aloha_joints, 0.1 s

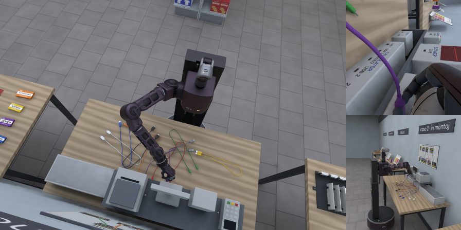R joints -67 144 43 107 9 -12 41, 568 -60 966, 71 -1 -70, 2 100 0, 3, tips 17 26 91, 16 46 92, 5 38 53, -9 36 47, -18 35 42. Torso joints 652. Base. Camera 739 -66 2210, -43 -4 -90, -22 97 6
[-1.163, 2.517, 0.753, 1.867, 0.155, -0.201, 0.722, 0.04, 0.017, 0.026, 0.091, 0.016, 0.046, 0.092, 0.005, 0.038, 0.053, -0.009, 0.036, 0.047, -0.018, 0.035, 0.042, 0.652, 0.000, 0.000, 0.000]

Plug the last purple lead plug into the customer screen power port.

[-1.158, 2.514, 0.754, 1.890, 0.158, -0.226, 0.722, 0.04, 0.017, 0.024, 0.091, 0.016, 0.048, 0.092, 0.005, 0.038, 0.053, -0.009, 0.035, 0.047, -0.018, 0.035, 0.043, 0.652, 0.000, 0.000, 0.000]
